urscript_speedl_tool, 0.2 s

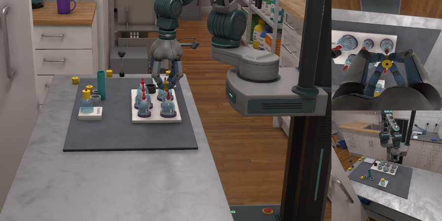R 8 600 1720, -2 100 0, -59 -1 -80, 20, tips 0 -19 156, 20 0 156, 0 20 157, -20 0 156. Camera 743, 1 38 93, 100 -2 0

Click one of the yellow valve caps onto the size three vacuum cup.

speedl(in_tool([0.010, -0.010, 0.017, -0.02, 0.01, 0.00]), a=5)
rq_move(246)
set_thumb([0.000, 0.000, 0.000])
set_index([0.000, 0.000, 0.000])
set_middle([0.000, 0.000, 0.000])
set_ring([0.000, 0.000, 0.000])
